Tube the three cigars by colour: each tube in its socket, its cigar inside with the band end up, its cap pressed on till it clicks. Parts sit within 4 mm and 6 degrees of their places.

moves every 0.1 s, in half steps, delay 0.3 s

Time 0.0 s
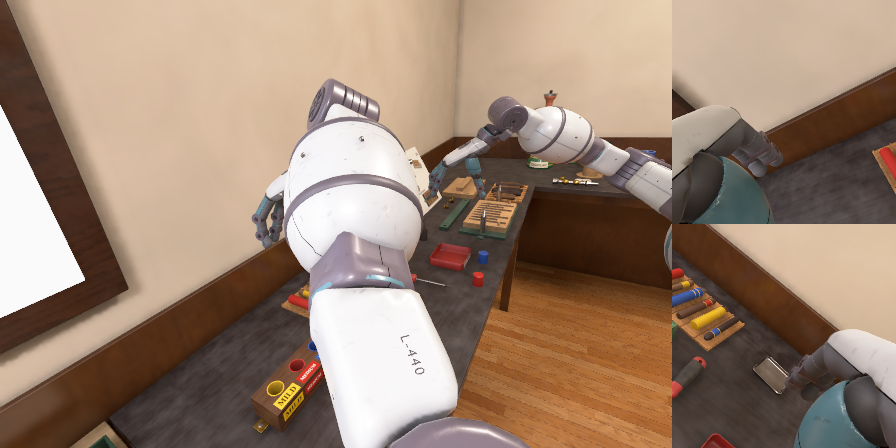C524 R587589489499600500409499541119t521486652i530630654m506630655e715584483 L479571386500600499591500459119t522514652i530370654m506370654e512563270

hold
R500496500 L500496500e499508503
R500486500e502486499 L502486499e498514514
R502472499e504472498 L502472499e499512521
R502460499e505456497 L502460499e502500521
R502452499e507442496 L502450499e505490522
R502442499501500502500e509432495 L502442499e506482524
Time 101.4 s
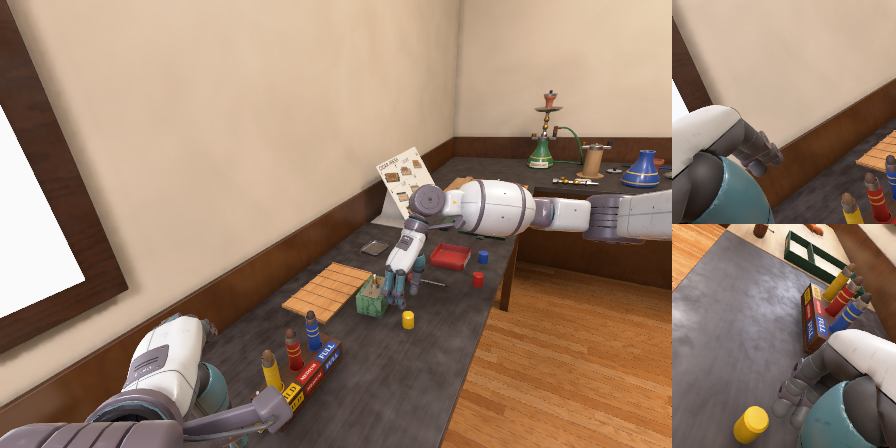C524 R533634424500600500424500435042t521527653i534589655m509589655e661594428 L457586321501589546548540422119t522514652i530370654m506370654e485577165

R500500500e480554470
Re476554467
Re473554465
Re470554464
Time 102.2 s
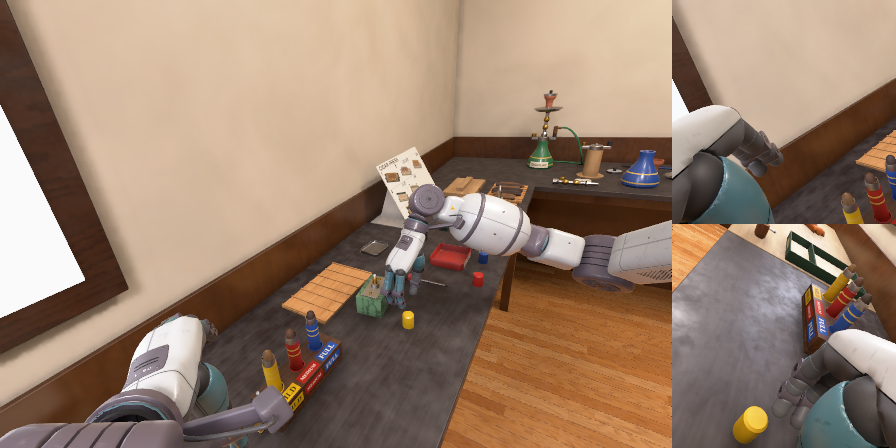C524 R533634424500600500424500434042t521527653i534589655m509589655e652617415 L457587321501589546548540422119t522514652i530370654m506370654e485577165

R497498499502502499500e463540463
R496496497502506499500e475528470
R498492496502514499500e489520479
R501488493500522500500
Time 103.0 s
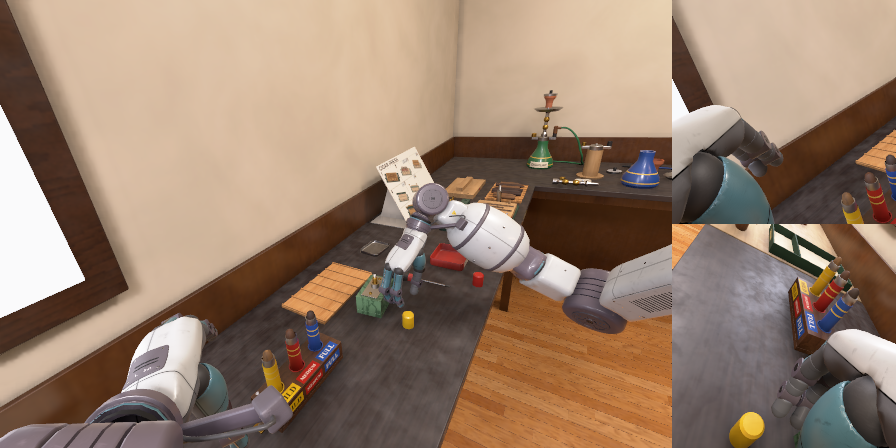C524 R533632422500600500417500444042t521527653i534589655m509589655e641632401 L457587321501589546548540422119t522514652i530370654m506370654e485577165

R498506488502532499500
R500512491500530500500
R498516492500524500500
R500512496500514500500
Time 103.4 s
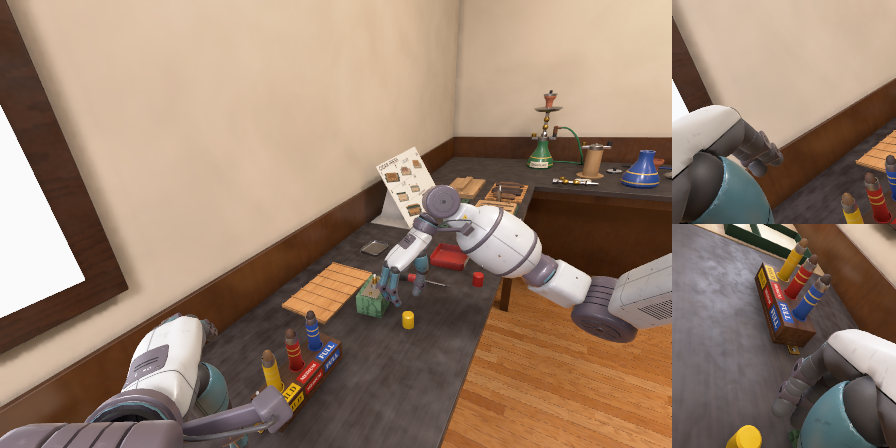C524 R533631420500600501406500466042t521527653i534589655m509589655e644635398 L457587321501589546548540422119t522514652i530370654m506370654e485577165

R501508497500506500500
hold
hold
hold
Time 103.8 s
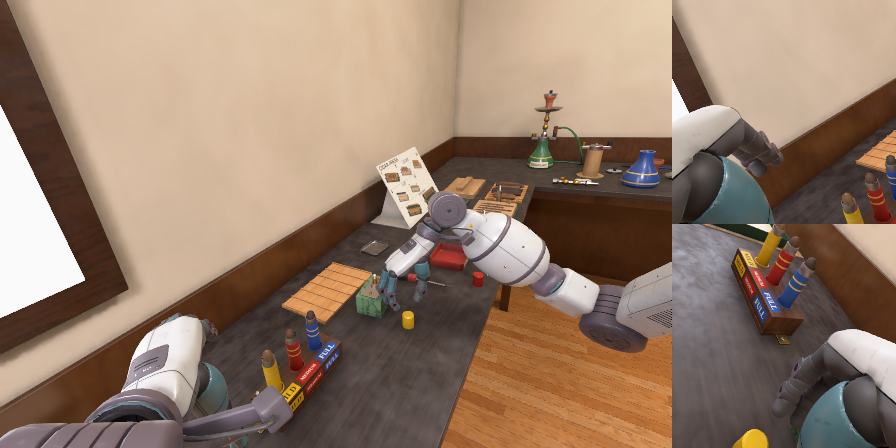C524 R533633419500600500402500480042t521527653i534589655m509589655e646638393 L457587321501589546548540422119t522514652i530370654m506370654e485577165

R501506493
R503512485
R506520481
R505526484
R502530490498502501500
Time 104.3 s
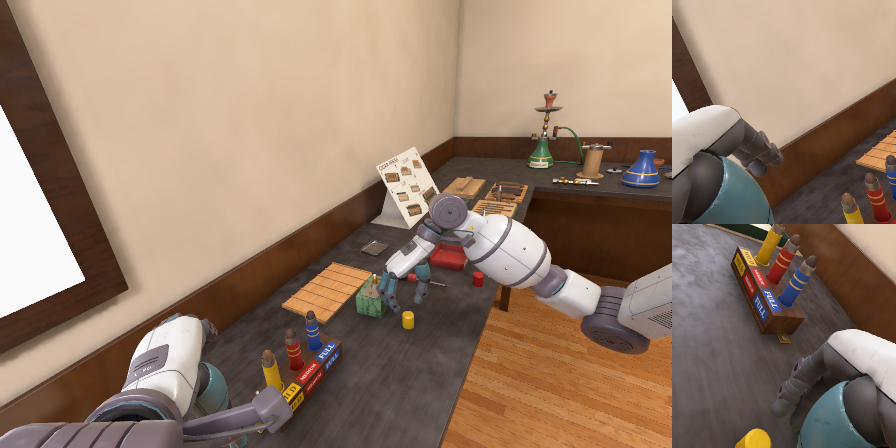C524 R533634418500600500402500481042t521527653i534589655m509589655e646639392 L457587321501589546548540422119t522514652i530370654m506370654e485577165

R500530496
R500526500500500500500
R500518500
R500510500
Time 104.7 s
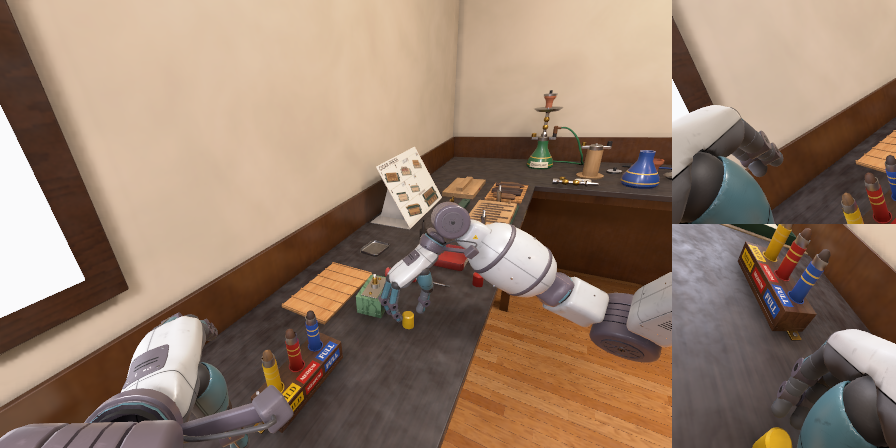C524 R534639415500600500402500481042t521527653i534589655m509589655e649641389 L457587321501589546548540422119t522514652i530370654m506370654e485577165

R500504500
hold
Rt500501500i500498500m500498500
Rt500505500i500495500m500495500
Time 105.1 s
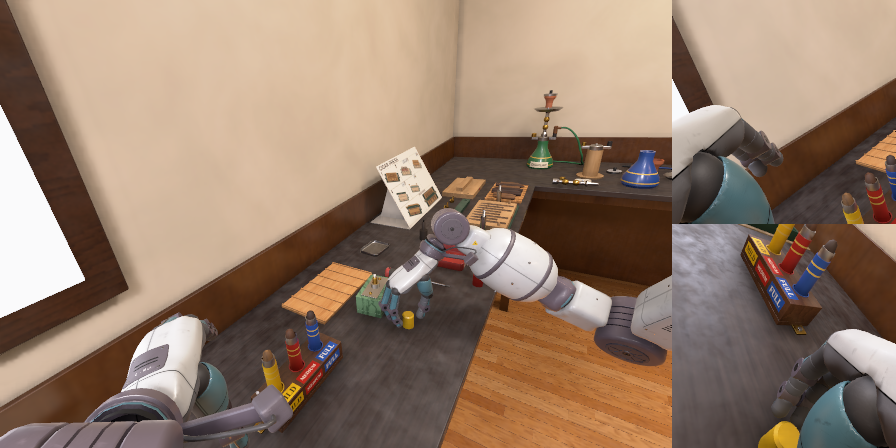C524 R534643415500600500402500481042t521527653i534589655m509589655e650642387 L457587321501589546548540422119t522514652i530370654m506370654e485577165

Ri500495500m500495500
Ri500495500m500495500
Rt500503500i500495500m500495500
Ri500495500m500495500
Rt500503500i500495500m500495500
Rt500503500i500495500m500495500
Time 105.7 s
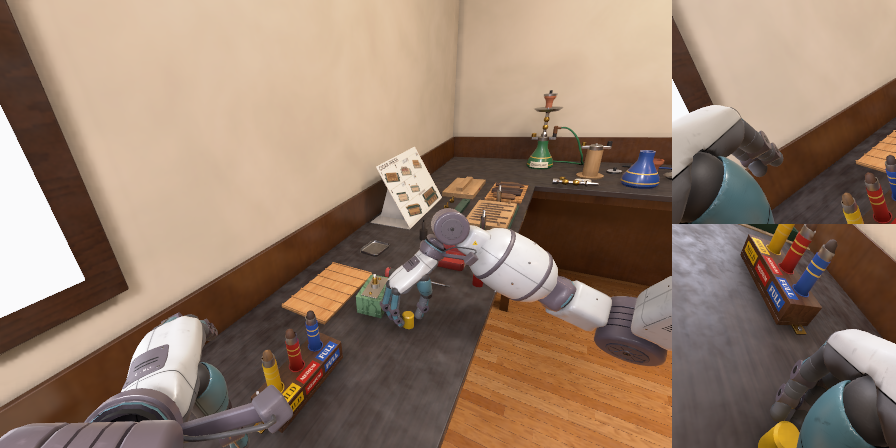C524 R534643415500600500402500481032t521532653i534584655m509584655e650642387 L457587321501589546548540422119t522514652i530370654m506370654e485577165

Rt500503500i500495500m500495500
Rt500499500i500494500m500499500
Rt500504499i500498499m500498499
Rt501513497i499496498m499495497
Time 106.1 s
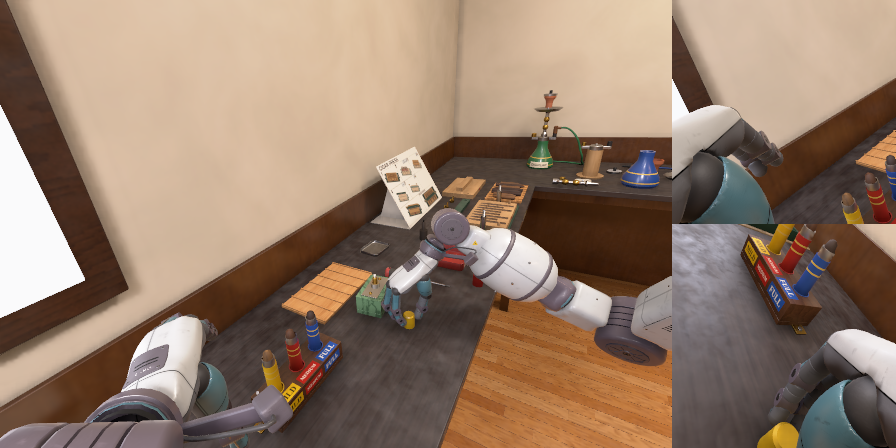C524 R534643415500600500402500481024t521534653i534578655m509578655e650642387 L457587321501589546548540422119t522514652i530370654m506370654e485577165

Rt502520495i499494497m499492496
Rt502515497i499494498m499494498
Ri499493498m500493498
Rt501514497i499492498
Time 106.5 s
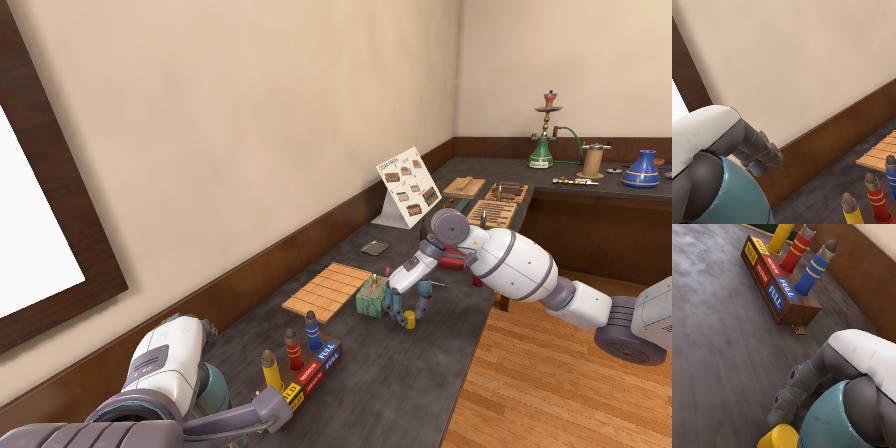C524 R534643415500600500402500481022t521533653i534576655m509577655e650642387 L457587321501589546548540422119t522514652i530370654m506370654e485577165

Rt501515496
hold
Rt501516496m499492497
Rt502516495i498492497
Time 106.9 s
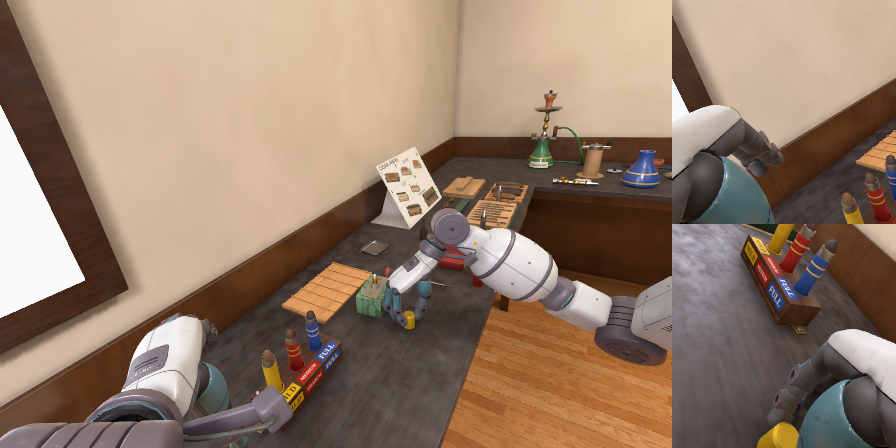C524 R534643415500600500402500481020t522536653i534576655m509576654e650642387 L457587321501589546548540422119t522514652i530370654m506370654e485577165

R500494500t502517495
R500486500i498491497e493500499
R500464500m500491496e486496507
R497444499t502517495
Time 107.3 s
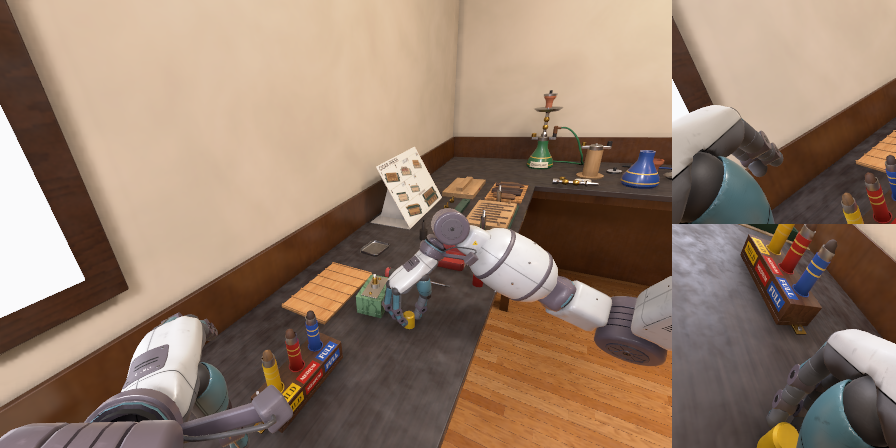C524 R534643415500600500402500481020t521536653i534576655m509576655e650642387 L457587321501589546548540422119t522514652i530370654m506370654e485577165

R488428495t502518495i498490497
R476422483
R455426469500502500500t501519494
R437434456
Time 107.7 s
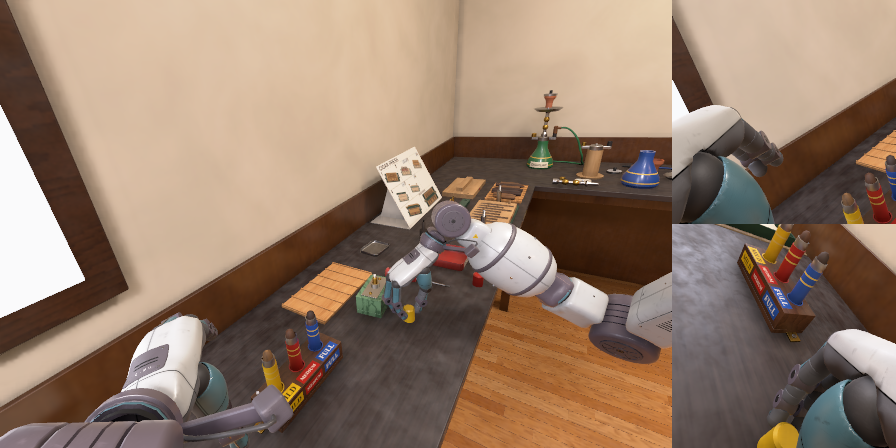C524 R534638415500600500402500481019t522536653i534576654m509576654e648641389 L457587321501589546548540422119t522514652i530370654m506370654e485577165

R425444447500502500500
R419448445500502500500 L500500500
R418452446500504500500
R419452445
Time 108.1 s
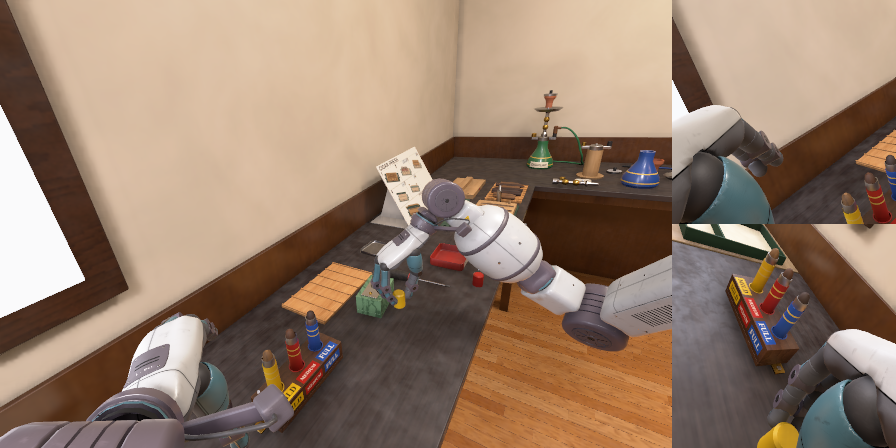C524 R525621409500600500402500482019t521536653i534576655m509576654e634637395 L457587321501589546548540422119t522514652i530370654m506370654e485577165

R419452443e391488478
R419454443501502502500e381496454
R416458442501504502500e378496439
R416462442e385492436
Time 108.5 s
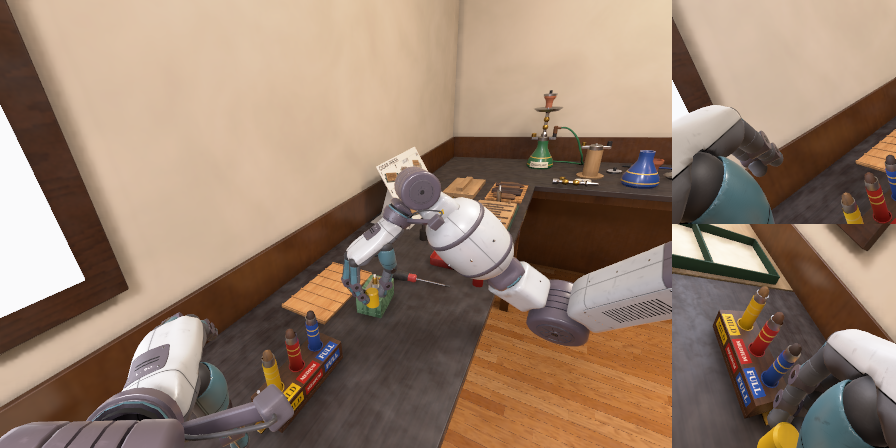C524 R508610397501600500401501484019t521536653i534576655m509576654e614634396 L457587321501589546548540422119t522514652i530370654m506370654e485577165

R415472441501502502500e399488436
R414482439501504502500e410486436
R410490439e419486436
R409500437501502502500e427486434
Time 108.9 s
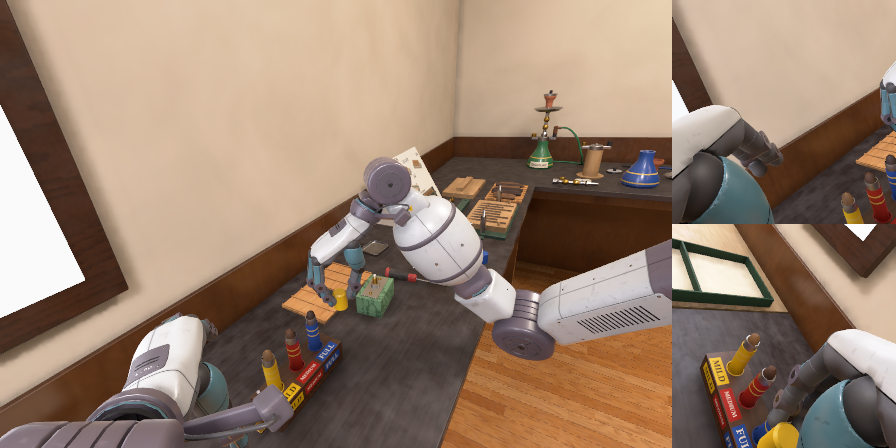C524 R490601385500600500401500486019t521536653i534576655m509576654e588632385 L457587321501589546548540422119t522514652i530370654m506370654e485577165

R410506439501502502500e437486436
R416512442501504502500e448488439
R437522456e468496456
R458528472e488504472
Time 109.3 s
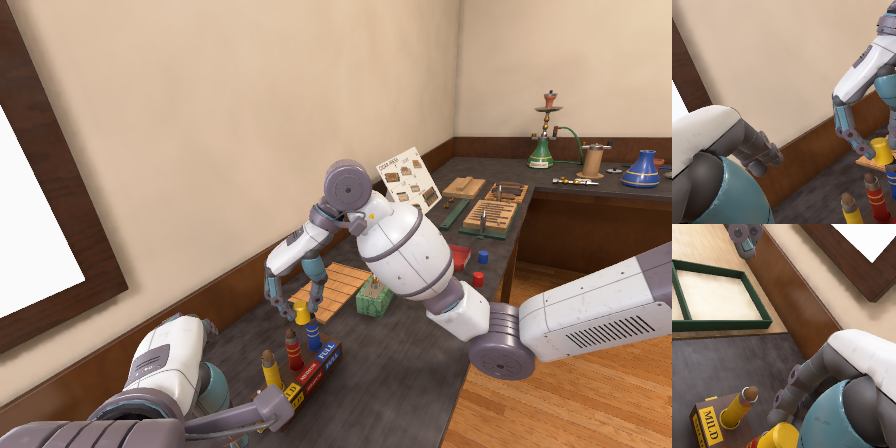C524 R472599372500600500401500488019t521536653i534576655m509576654e571629371 L457587321501589546548540422119t522514652i530370654m506370654e485577165

R481526490
R495516498
hold
R500504500500500500500
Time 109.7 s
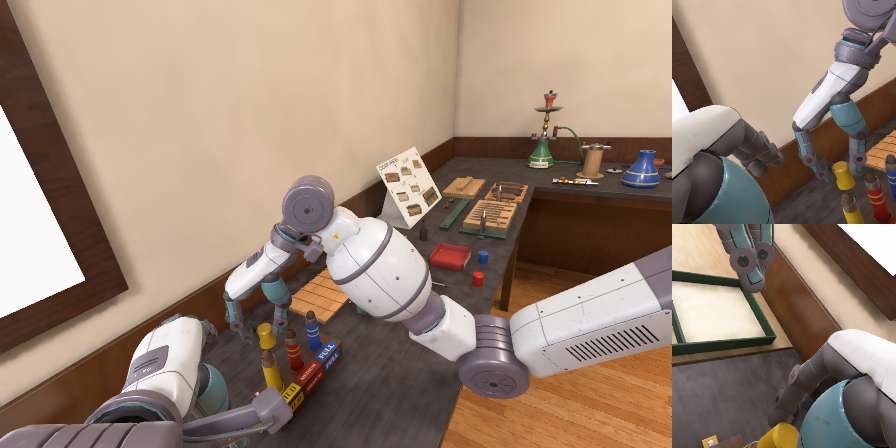C524 R458602363501600500401501489019t521536653i534576655m509576654e563627362 L457587321501589546549540422119t522514652i530370654m506370654e485577165

R500502500
hold
R501502502
R501508502498500501500
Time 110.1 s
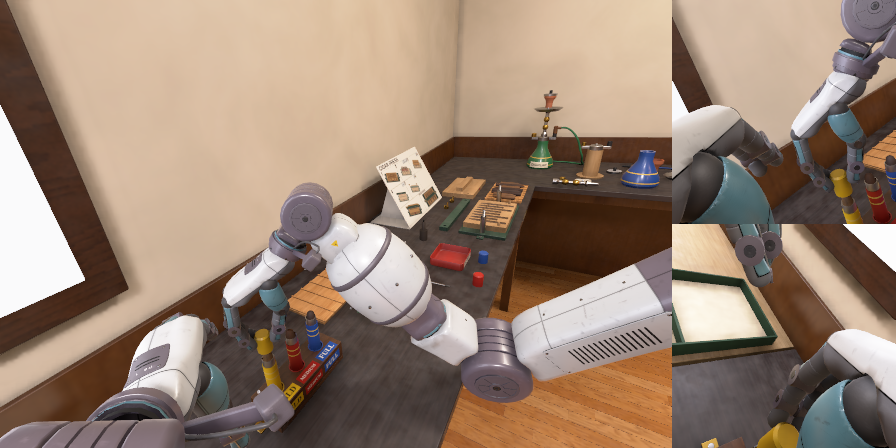C524 R457604362500600501401500490019t521536653i534576655m509576654e563628361 L457587321501589546548540422119t522514652i530370654m506370654e485577165

R503516501497500504500
R502528499
R500534500e522514504
R500532500e520510508
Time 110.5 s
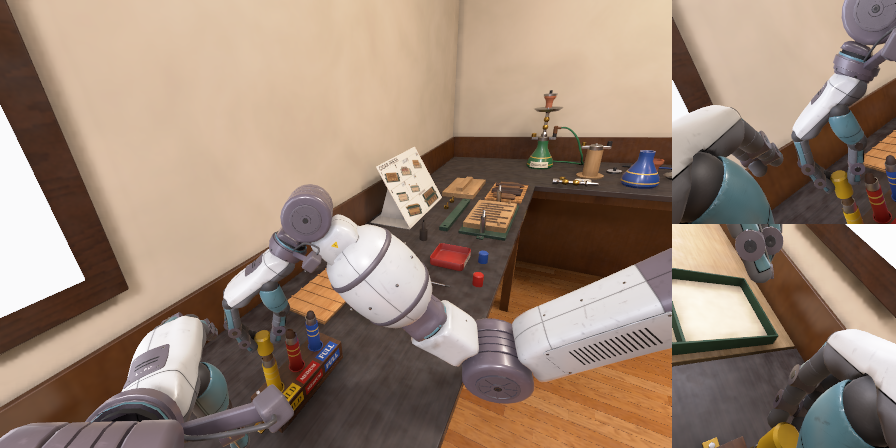C524 R457605362500600500401500490019t521536653i534576655m509576654e564628361 L457587321501589546548540422119t522514652i530370654m506370654e485577165

R501526502e514510506
R500514500
hold
hold
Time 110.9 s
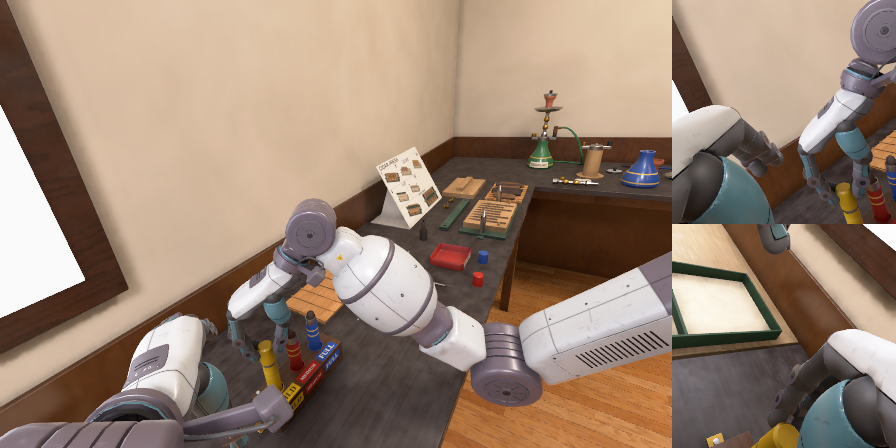C524 R457611362499600500401499490019t521536653i534576655m509576654e568631361 L457586321501589546548540422119t522514652i530370654m506370654e485577165

hold
R500508500t502524493i498487496m499489496
R500514500t504536486i497481493m499483492
R500524500t504537485i497480492m499482491
R501532502t505538484i497480492m499481491
